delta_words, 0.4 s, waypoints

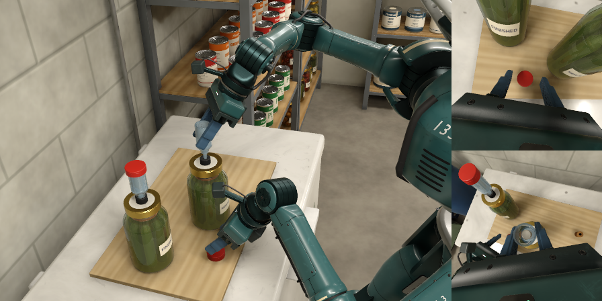R -81 549 847, -57 81 -12, -20 1 98, 33. L -50 728 727, -56 78 28, 45 0 89, 58. Base. Camera 797, -3 57 82, 100 5 0

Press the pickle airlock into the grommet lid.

R down 17 close 33 B500500500
